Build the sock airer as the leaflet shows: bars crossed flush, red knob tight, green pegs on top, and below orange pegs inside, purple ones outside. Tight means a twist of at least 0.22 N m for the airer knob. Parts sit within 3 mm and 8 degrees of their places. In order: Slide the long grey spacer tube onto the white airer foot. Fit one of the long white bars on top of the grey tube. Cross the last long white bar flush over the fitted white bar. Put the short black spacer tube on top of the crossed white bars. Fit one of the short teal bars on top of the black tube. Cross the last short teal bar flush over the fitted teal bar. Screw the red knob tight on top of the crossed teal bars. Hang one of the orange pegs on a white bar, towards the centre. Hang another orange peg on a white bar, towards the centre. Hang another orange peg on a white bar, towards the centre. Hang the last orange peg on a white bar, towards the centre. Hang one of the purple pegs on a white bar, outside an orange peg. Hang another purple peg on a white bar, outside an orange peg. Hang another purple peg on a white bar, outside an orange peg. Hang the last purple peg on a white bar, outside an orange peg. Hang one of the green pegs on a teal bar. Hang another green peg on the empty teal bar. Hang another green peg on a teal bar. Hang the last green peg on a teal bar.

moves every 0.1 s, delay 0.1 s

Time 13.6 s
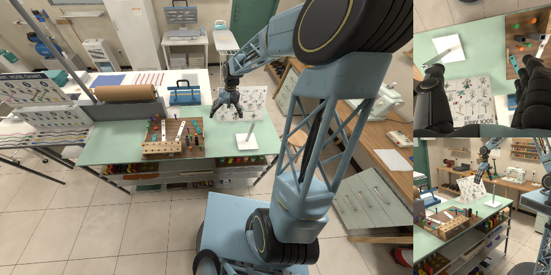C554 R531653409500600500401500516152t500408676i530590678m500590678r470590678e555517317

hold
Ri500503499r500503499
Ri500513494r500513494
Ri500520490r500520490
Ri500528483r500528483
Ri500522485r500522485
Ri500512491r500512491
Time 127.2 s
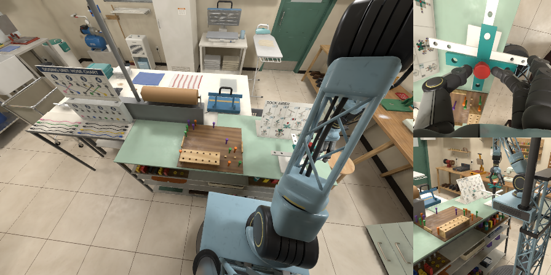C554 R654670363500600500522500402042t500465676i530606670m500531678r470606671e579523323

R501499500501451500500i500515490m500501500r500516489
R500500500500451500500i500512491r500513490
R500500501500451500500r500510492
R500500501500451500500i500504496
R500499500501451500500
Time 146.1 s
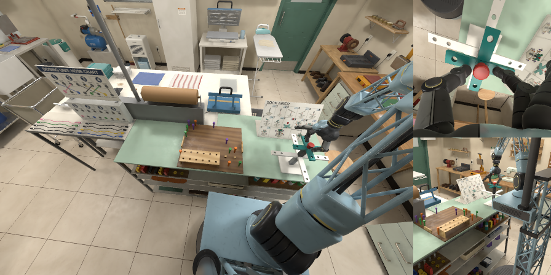C554 R654670363500600500468500595044t500465676i530624657m500533678r470624657e605518299

R499500499500452500500
R500500499500452500500
R500500500500451500500
R500499500500451500500
R500500500500451500500
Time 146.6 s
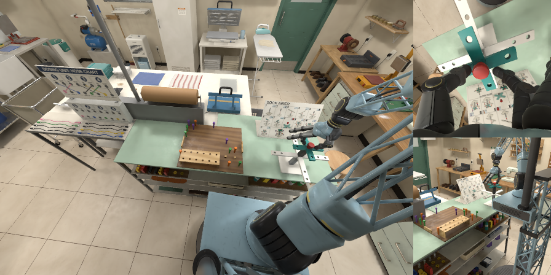C554 R654670363500600500406500534044t500465676i530624657m500533678r470624657e612519292

R500500499501451500500
R500500499501451500500
R500499499500452500500
R500500500500455500500
R500500500500460500500
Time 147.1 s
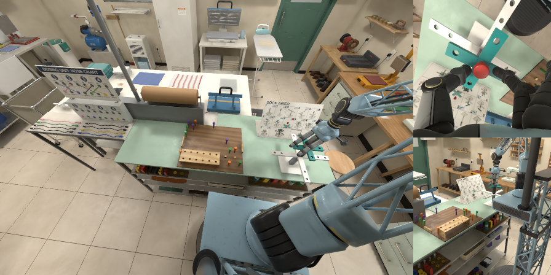C554 R654670363500600500414500449044t500465676i530624657m500533678r470624657e620522285

R500500500500471500500
R500500500500486500500
hold
hold
hold
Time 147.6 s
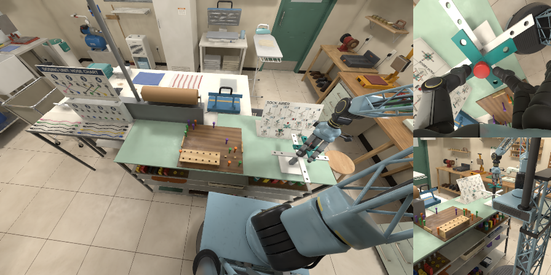C554 R654670363500600500430500428044t500465676i530624657m500533678r470624657e623523283

Rt500503500m500497500
Rt500505500m500495500
Rt500505500
R500500500500503500500t500505500m500495500
R500500500500514500500t500505500m500495500
R499500500500527500500t500501500m500499500
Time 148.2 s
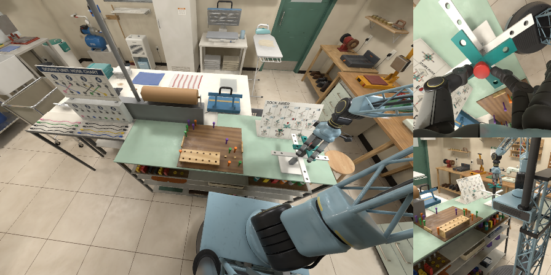C554 R654670363500600500427500431033t500470676i530624657m500527678r470624657e622523284

R499500500500539500500t500506498i500498502m500492497r500498502
R499500500500546500500t500513495i500496504m500482493r500493506
R500500500500549500500t500520493i500493506m500473489
R499499499500549500500i500492506r500492506
R499499499500549501500t500520493i500492506m500474490r500492506
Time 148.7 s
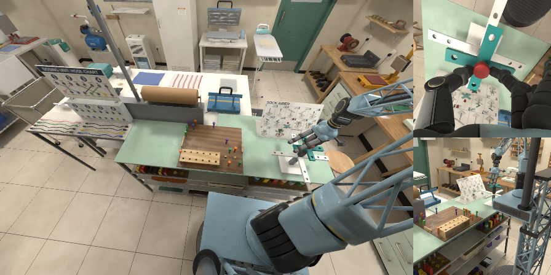C554 R654670363500600501400500500029t500472676i530619661m500524677r470618662e614520290

R499499499500549501500i500492506r500492506
R499499499499550501500i500492505r500492505
R498500499499550500500i500492505r500492505
R498500499499549500500i500492505r500492505
R498499499500549500500i500492505r500492505e488498510
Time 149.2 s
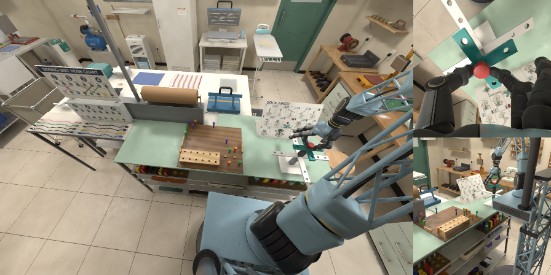C554 R654670363500600501438500578028t500472676i530607669m500524677r470606670e606519297

R498499499500549500500i500492505r500493504
R497500500500549501500i500491504r500496502
R497500500500549501500
R497500500500549500500i500496502r500498501
R497500501499549500500
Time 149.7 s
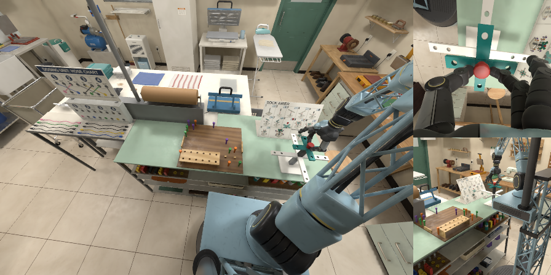C554 R654670363500600501522499598028t500472675i530595676m500524677r470599675e600518303

R497500501500549500500
R497500501500549501500
R497500501500550501500
R498500502500550500500
R498500502500549500500
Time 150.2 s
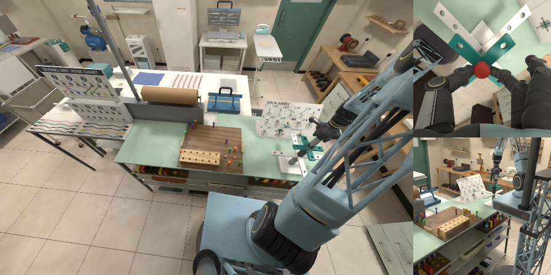C554 R654670363500600501590500543028t500472675i530595676m500524677r470598676e593519309

R498500502500549500500
R499500502500549501500
R499500502500549501500
R499500502500549500500
R499500502500549500500
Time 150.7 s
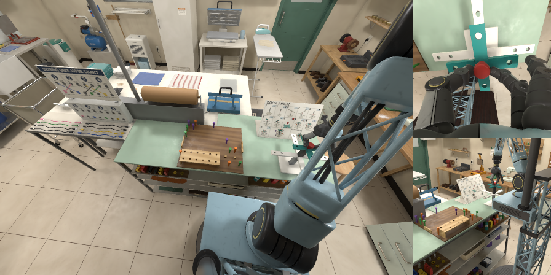C554 R654670362500600501590500457028t500472675i530595676m500524677r470598676e586520316

R499500502500549500500
R500500502500550501500
R500500502500551501500
R500500501500552500500
R500500501500552500500
